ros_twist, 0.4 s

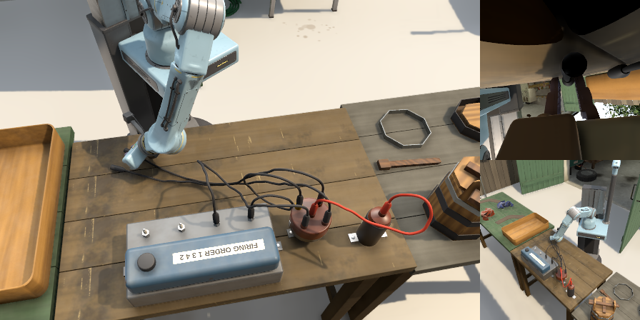R 295 -303 14, -68 -29 -68, 39 -92 0, 20. Base. Camera 1018 -512 923, -44 38 -82, 66 76 0

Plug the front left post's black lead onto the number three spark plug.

twist: {linear: {x: -0.001, y: -0.001, z: 0.000}, angular: {x: 0.00, y: 0.00, z: 0.00}}
gripper: {position: 0.000}
cmd_vel: {linear: {x: 0.000, y: 0.000}, angular: {z: 0.000}}
